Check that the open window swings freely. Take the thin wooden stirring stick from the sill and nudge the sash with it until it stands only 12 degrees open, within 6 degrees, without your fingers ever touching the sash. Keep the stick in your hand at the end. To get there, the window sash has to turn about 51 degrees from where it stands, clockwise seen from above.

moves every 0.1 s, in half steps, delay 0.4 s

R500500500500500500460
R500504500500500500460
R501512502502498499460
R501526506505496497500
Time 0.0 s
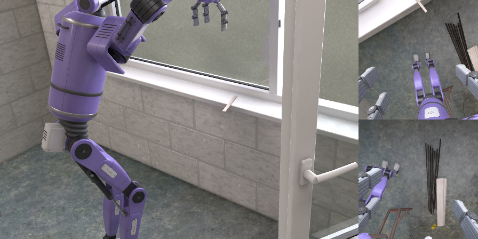C528 R525622668500600500556500417128e471582607 L490607768500600500557500418128e417566804

R502542511507496496460
R504558514509494495460
R506572522510492494471
R510582529512490493500
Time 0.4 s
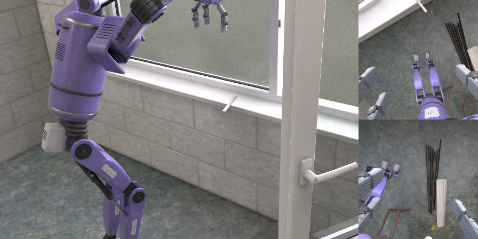C528 R525625669501600502558501418112e470583606 L490607768500600500557500418128e417566804

R511588535512488493500
R514592540513488495500
R514592545513488495500
R515590547513488495500
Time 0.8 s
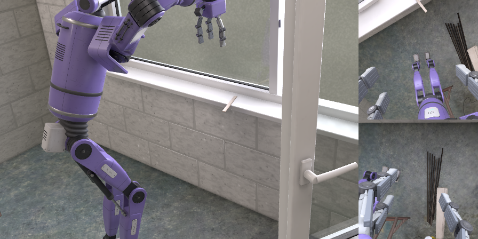C528 R526641673505599509563504422075e469585603 L490607768500600500557500418128e417566804

R516588548513488495500
R517586553513490495500
R516586555510490494500
R517584557510490494500
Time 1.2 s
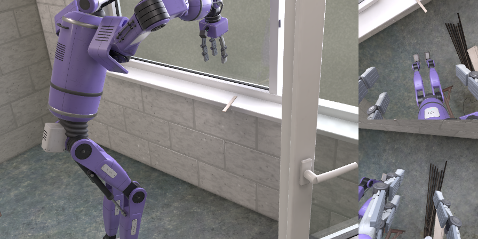C528 R530661683507598519570509429063e475590604 L490607768500600500557500418128e417566804

R516584560510490494500
R514580564509490495500
R513576566509490495500
R513574571508490493500
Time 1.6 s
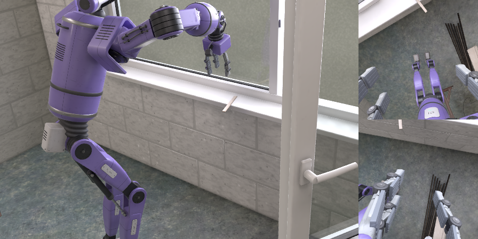C528 R533680695509596528576512436063e487601606 L490607768500600500557500418128e417566804

R512572574508492493500
R513570575508492493500
R511570575505492493500
R507568577505494493500e535580553
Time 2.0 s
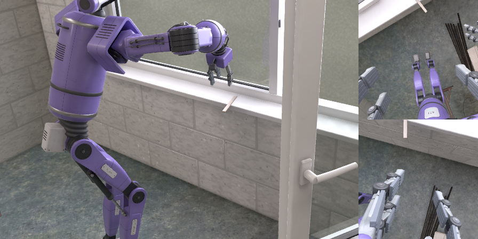C528 R536697710510593535581513443063e500619612 L490607768500600500557500418128e417566804

R507566579504494491500e531576558
R507566579504494491500e526578561
R504568579504494491500e520576562
R504566579504496491500
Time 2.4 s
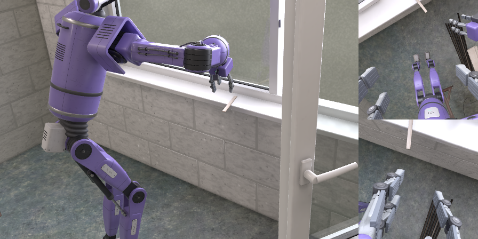C528 R538713727512591539585511449063e510639623 L490606768500600500557500418128e416565804

R502564580504496491500
R500562576504496491500
R500558572501496490500
R498550561502498492500
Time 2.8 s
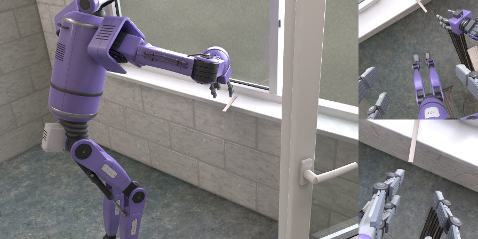C528 R539728744515589542588507453063e515655637 L490606768500600500557500418128e416566804

R497540548503500494500
R500528532501500495500
R500518521
R500510512501500497500
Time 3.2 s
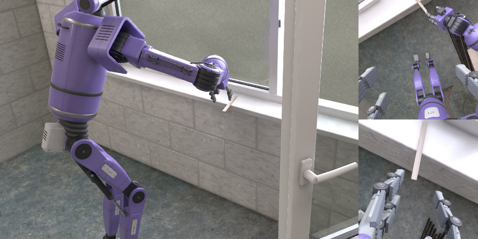C528 R538740760519587545590502457063e515668651 L490607768500600500557500418128e417566804

hold
R500500500500500500500
hold
R502500499500500500478
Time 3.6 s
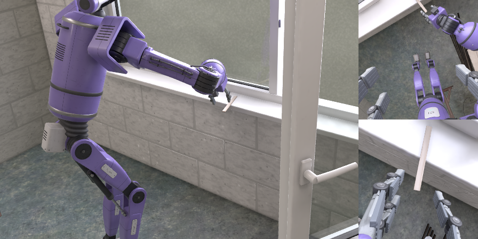C528 R538745766521586545590500457063e514673656 L490607768500600500557500418128e417566804

R504510502
R506524510
R509542520
R515556526
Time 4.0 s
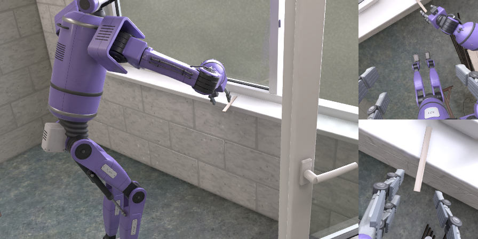C528 R538745766521586545590500457063e514673656 L490607768500600500557500418128e417566804

R517560529
R516556528
R511548524e492516539
R508538518e494512534
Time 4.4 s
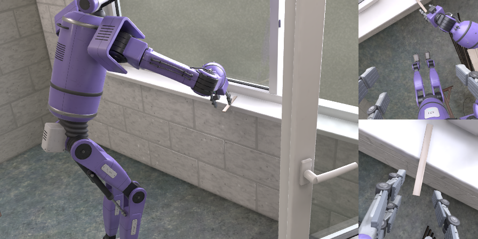C528 R540754770521587545590500457043e513678662 L490607768500600500557500418128e417566804

R506524515500500500500
R504518507
R503508505
hold
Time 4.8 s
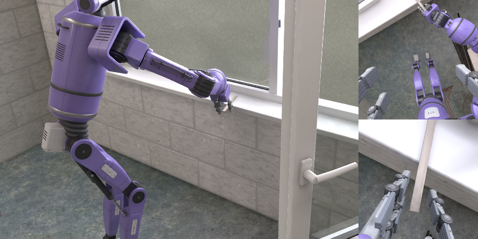C528 R543764775521587545590500457041e511682670 L490606768500600500557500418128e417566804

R500500500
R500500500500500500460
R500500500500500500460
R500500500500500500460
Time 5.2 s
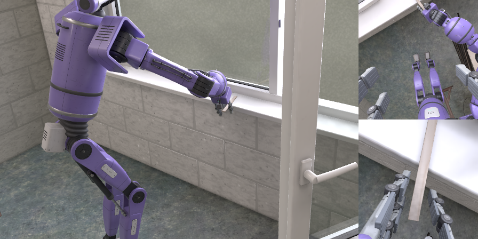C528 R544767776521587545591500458041e510683672 L490607768500600500557500418128e417566804

hold
R500500500500500500470
hold
R500498500
R499492498
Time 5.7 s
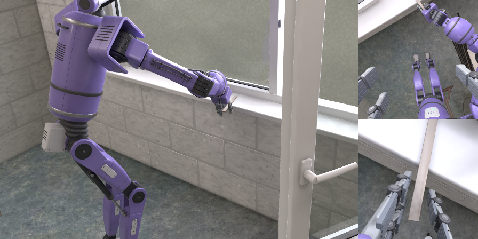C528 R543767776521587545591500458021e510683672 L490607768500600500557500418128e417566804

R500482496
R498466492
R494454490
R491446480
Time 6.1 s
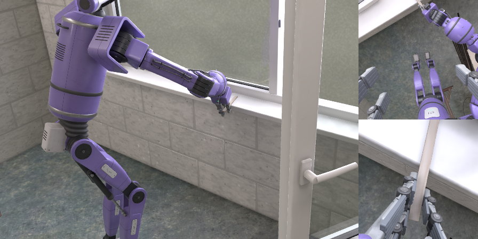C528 R543767776521587545591500458016e510683672 L490607768500600500557500418128e417566804

R489446476
R493468483
R497492495
hold
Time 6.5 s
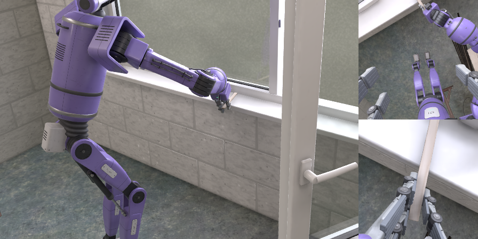C528 R542758774521587545590500457016e512679666 L490607768500600500557500418128e417566804

hold
R502498492
R502498480497500499500
R505496465497502499500
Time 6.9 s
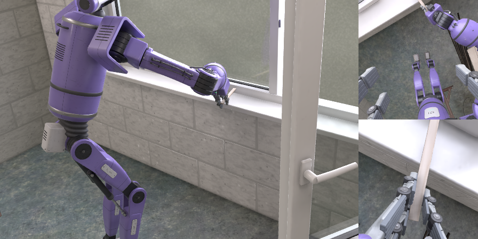C528 R541752771521587545591500457016e513677663 L490607768500600500557500418128e417566804

R507494448497502502500
R509490428495502503500
R512486412494504501500e504462435
R512486401492506502500
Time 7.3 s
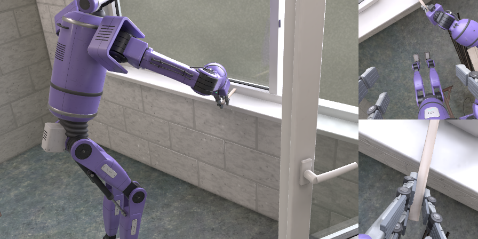C528 R542752768521587544590500457016e513676660 L490607768500600500557500418128e417566804

R512484396492506502500
R511484395492506502500
R508482394489506502500
R508482394489506502500
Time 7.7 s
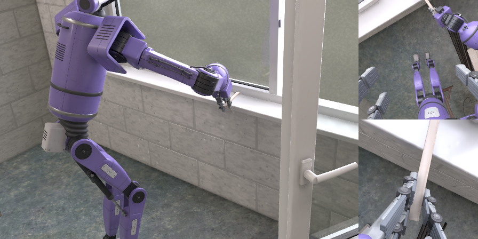C528 R544750751522589540589499455016e514668645 L490607768500600500557500418128e417566805

R508482394489506502500
R506480395489506502500
R504480396491506501500
R503480394491508501500e476428451
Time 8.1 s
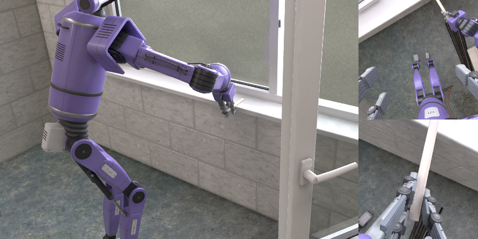C528 R546745727523592533587496451016e511657629 L490607768500600500557500418128e417566804

R501478393489508502500
R501478393489508502500
R502480395489508502500
R501478393488508500500
